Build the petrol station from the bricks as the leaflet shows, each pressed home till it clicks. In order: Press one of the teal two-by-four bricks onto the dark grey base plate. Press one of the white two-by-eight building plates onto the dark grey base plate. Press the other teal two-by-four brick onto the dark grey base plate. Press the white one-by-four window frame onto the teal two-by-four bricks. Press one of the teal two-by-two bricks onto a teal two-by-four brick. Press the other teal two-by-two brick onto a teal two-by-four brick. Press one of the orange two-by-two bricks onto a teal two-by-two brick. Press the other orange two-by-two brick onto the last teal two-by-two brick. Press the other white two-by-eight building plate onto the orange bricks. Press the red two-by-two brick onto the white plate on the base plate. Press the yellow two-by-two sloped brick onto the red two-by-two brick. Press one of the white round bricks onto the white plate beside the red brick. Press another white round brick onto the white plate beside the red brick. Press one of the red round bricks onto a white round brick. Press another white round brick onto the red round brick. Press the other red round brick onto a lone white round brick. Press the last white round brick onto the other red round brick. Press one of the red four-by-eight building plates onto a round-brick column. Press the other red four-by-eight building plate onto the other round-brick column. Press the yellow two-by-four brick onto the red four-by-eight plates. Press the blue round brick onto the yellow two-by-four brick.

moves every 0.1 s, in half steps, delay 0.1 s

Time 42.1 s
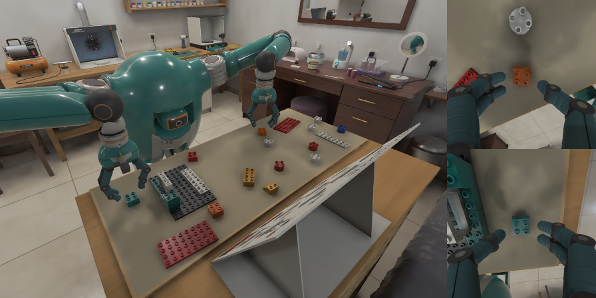C533 R434605365497600498417497444048t500467645i512532646m488532646e361545355 L538605453503600500400503497047t500533646i512468646m488469646e564543522

R500502500t500504500i500496500m500496500
R500512500t500505500m500495500
R502524500500498500500t500505500i500496500
R502530500t500505500i500496500m500496500
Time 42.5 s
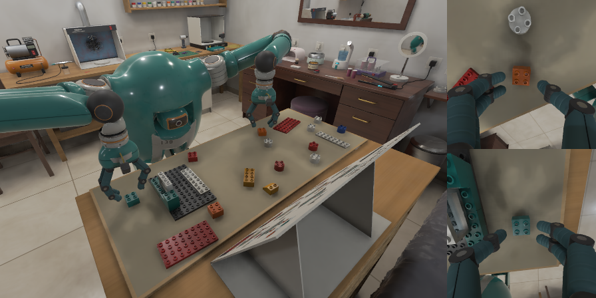C533 R434606365497600498417497444043t500470645i512530646m488529646e361545354 L538605453503600500400503497047t500533646i512468646m488469646e564543522

R500528500t500505500i500496500m500496500
R500518500t500505500i500496500m500496500
Rt500505500i500496500m500496500
Rt500505500i500496500m500496500
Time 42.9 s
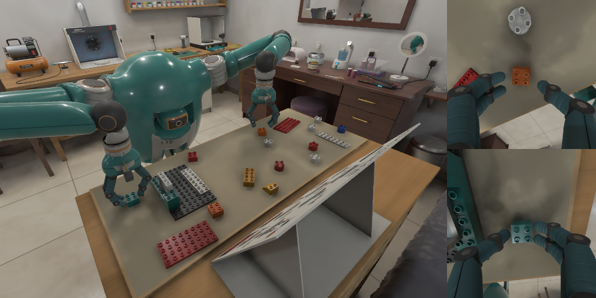C533 R434611365497600498417497444032t500476645i512525646m488525646e362547354 L538605453503600500400503497047t500533646i512468646m488469646e564543522

R500496500t500499500i500496500m500499500
R500480502t500505498i500497499m500496499
R503458504t500517494i500489497m500488497
R512430512t500527488i500482493m500481493
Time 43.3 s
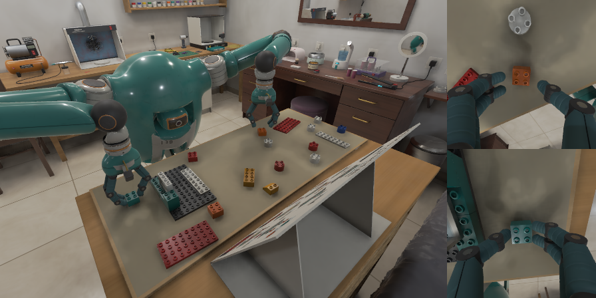C533 R434610365498600498417497444029t500477646i512523646m488523646e362547354 L538605453503600500400503497047t500533646i512468646m488469646e564543522

R526412527t500528487i500479492m500479492
R540410543i500478492m500477492e556470484
R548424552e572468482
R545460550
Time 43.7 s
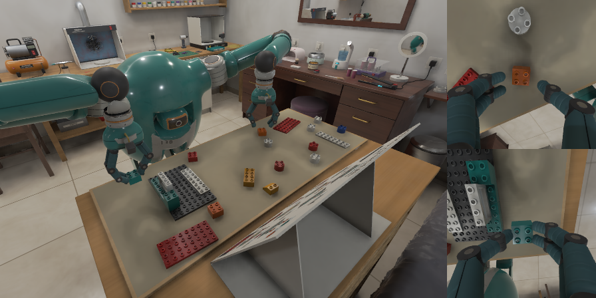C533 R439593371498600498418497444025t500480645i512523646m488522646e368542352 L538605453503600500400503497047t500533646i512468646m488469646e564543522

R541498545
R527538531
R514564516
R505566505
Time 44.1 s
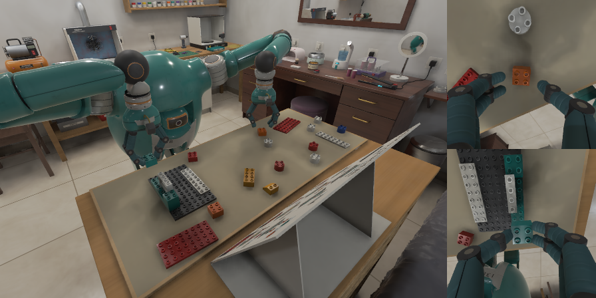C533 R447591380497600498418496444025t500480645i512522646m488522646e382540349 L538605453503600500400503497047t500533646i512468646m488469646e564543522

R502550502
R500526500
hold
R500500500
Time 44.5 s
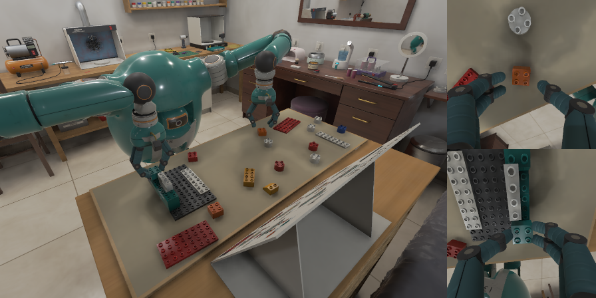C533 R448602381497600498417496444025t500480645i512522646m488522646e383545347 L538605453503600500400503497047t500533646i512468646m488469646e564543522

hold
R502500500 L500502500t500496500i500504501m500504501
R505506493500498502500 L502514498t500495500
R508512489499498504500 L502526500500502500500t500495500i500505500m500504500
R507514491e510500499 L502530500t500495500i500506500m500505500
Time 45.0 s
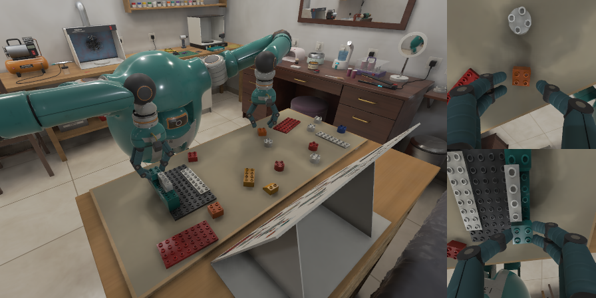C533 R448602380497600498418496443025t500480645i512522646m488522646e384546347 L538606452503600500400503497042t500530646i512470647m488471647e564543522

R503514495 L500528500t500495500i500506500m500506500
R500514498 L500518500t500495500i500505500
R500516500 Lt500495500i500506500m500505500
R498522500 Lt500499500i500506500m500506500
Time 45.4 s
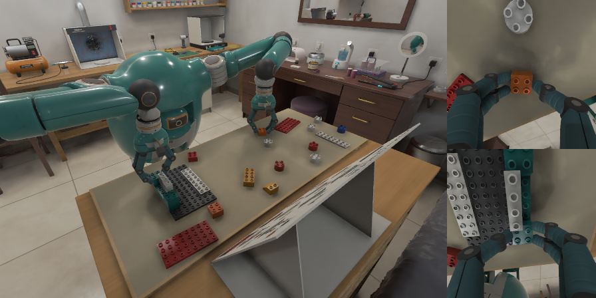C533 R449605379495600497418495443025t500480645i512522646m488522646e385546347 L538611452503600500400503498030t500524646i512477647m488477647e564544521

R498526500 L500496500t500495499i500504499m500504499
L500480500t500484494i500512496m500512496
R498522498 L502464498t500473488i500519492m500519492
L502470498t500471486i500521491m500521491
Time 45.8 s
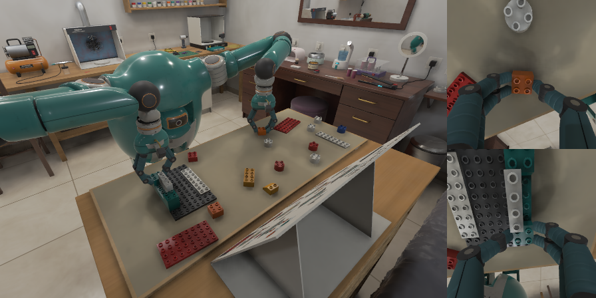C533 R449606379496600497418495443025t500481644i512523646m488523646e385547346 L538610453503600500400503498027t500523646i512479647m488479647e564544521

Lt500471486i500522491m500522491
hold
hold
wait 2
L501500494
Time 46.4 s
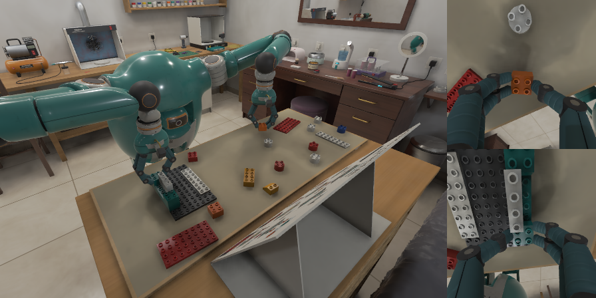C533 R449606379496600497418495443025t500481644i512523646m488523646e385547346 L538606453503600500400503498025t500522645i512480647m488479646e564543522

hold
hold
hold
R498514498t500514495i500489497m500488497 L490476489500498500500
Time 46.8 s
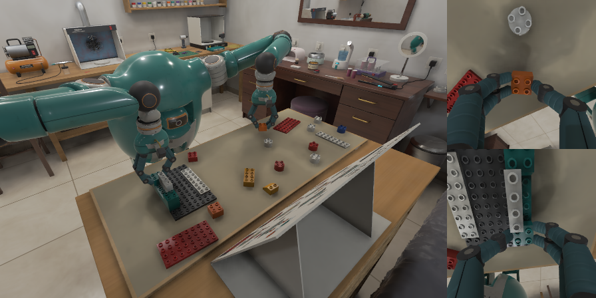C533 R449606379496600497418495443025t500481644i512523646m488523646e385547346 L538606452503600500400503498025t500522645i512480647m488479646e564543521

R498506498t500501500i500499500m500499500 L475452477500496500500
R498504498t500499500i500501500m500501500 L449434457500490500500
R498498500t500498500i500502500m500502500 L429430439502486500500e520480384
R498476498502496500500t500497500i500503500m500503500 L411450428502484500500
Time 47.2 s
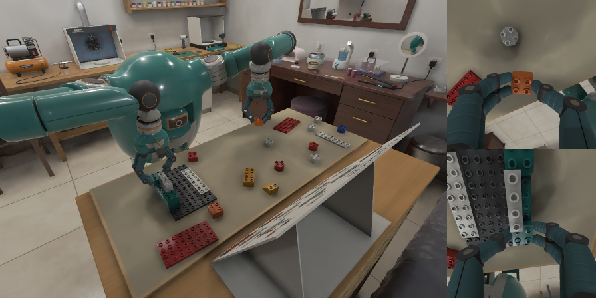C533 R449606379495600497418495443029t500478645i512524646m488524646e385547346 L530595446504600500400504493025t500522645i512480647m488479646e566542513

R495454493502490500500t500491500i500508500m500508500 L400476419502482500500
R487446478500472500500t500490500i500507500m500507500 L395494418500480502500e481486339
R474452457500452500500i500504500 L395502418500480502500e460480348
R458470431502438500500 L395502418500480502500
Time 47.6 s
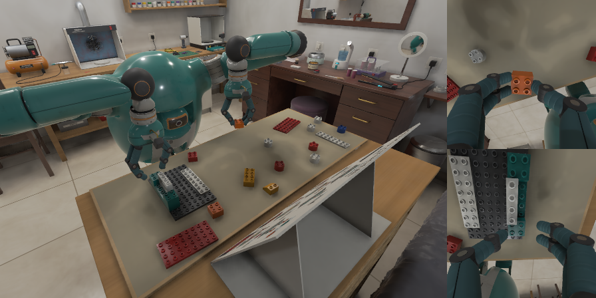C533 R447596376496600497428495431045t500469645i512531646m488531647e382544348 L509590429504600501402504479025t500522645i512480647m488479646e566538480

R445490411502432502500t500499501 L395502416500480500500
R435500398502428502500 L393502416498480500500
R432502392502428500500 L395502418498482500500e414486393
R432500388500426500500 L395500418498482500500e406486404
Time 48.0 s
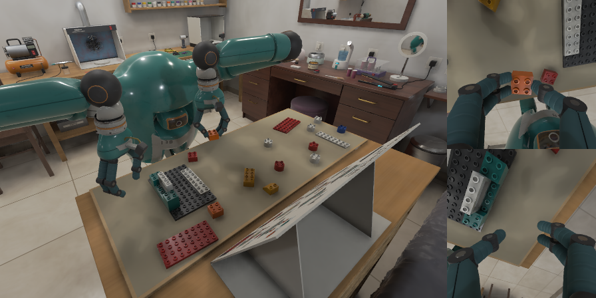C533 R435594356498600497469497405048t500467646i512532646m488532647e365545353 L486590411504600502406504465025t500522645i512480647m488479646e552535450

R434500390500426500500 L395500416498480502500e401494413
R442500403500428500500 L397500418498480502500e397494426
R450502418500430500500 L399502417500482500500
R464502443500440500500 L406508424500484500500
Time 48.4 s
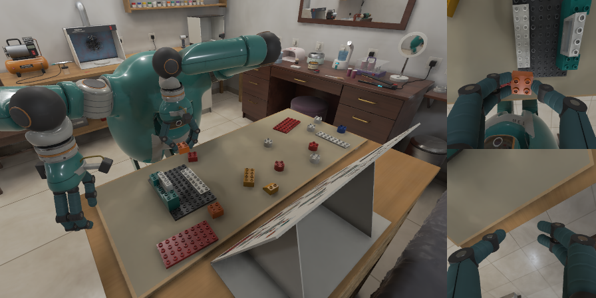C533 R422594334501600497521497402047t500467646i512532646m488532647e352544360 L464590393503600502412504452025t500522645i512480647m488479646e530533431

R479500465500456500500 L418516433498486500500
R494498485500476500500 L443526454498488502500
R499500496 L466532471
L486524486498498500500
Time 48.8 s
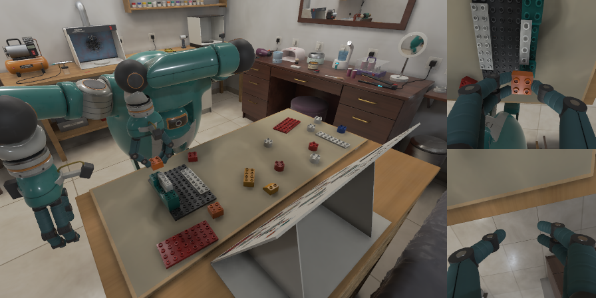C533 R418594327502600497546497411047t500467646i512532646m488532647e350544361 L449595381503600503418504443025t500522645i512480647m488479646e510535421

hold
hold
hold
hold
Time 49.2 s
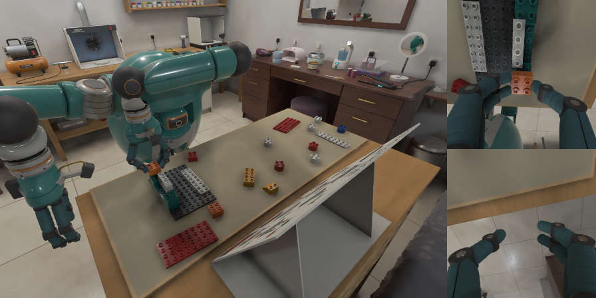C533 R418594327502600497546496411047t500467646i512532646m488532647e350544361 L447597379503600502418504443025t500522645i512480647m488479646e508537420

hold
L500500502
L498500502
hold
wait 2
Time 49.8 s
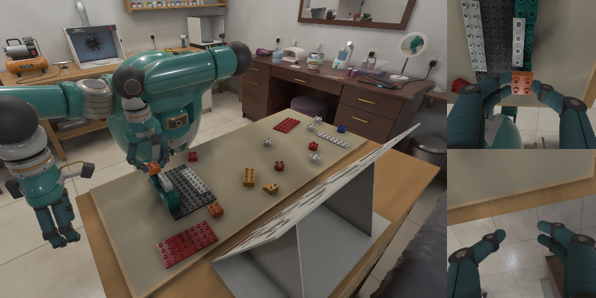C533 R418594327502600497546496411047t500467646i512532646m488532647e350544361 L447597380503600502418504443025t500522645i512480647m488479646e508537420

L505506495
L509512491498500498500
L507514491
L501514496500500498500
L500516500
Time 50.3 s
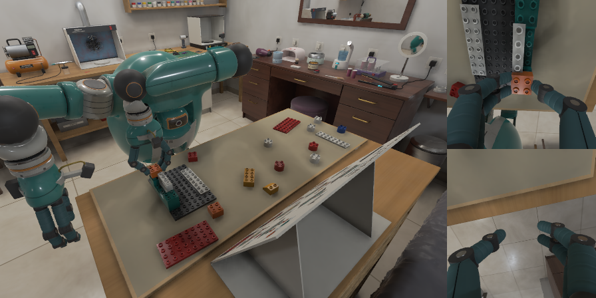C533 R418594327502600497546496411047t500467646i512532646m488532647e350544361 L448598378504600501418504443025t500522645i512480647m488479646e508538420

L500516502
L502522502
L502526502
hold
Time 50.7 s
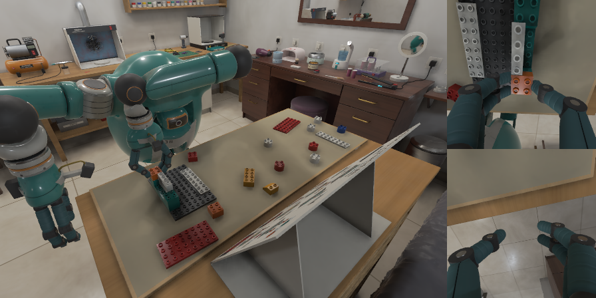C533 R418594327502600497546496411047t500467646i512532646m488532647e350544361 L448601378504600501418504443025t500522645i512480646m488479646e508539419

L502522502
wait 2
R504500499 L502514502t500485495i500512497m500511497
R506500501 L500506500t500500501i500501500m500501500
R510498503 L500502500t500501500i500499500m500499500
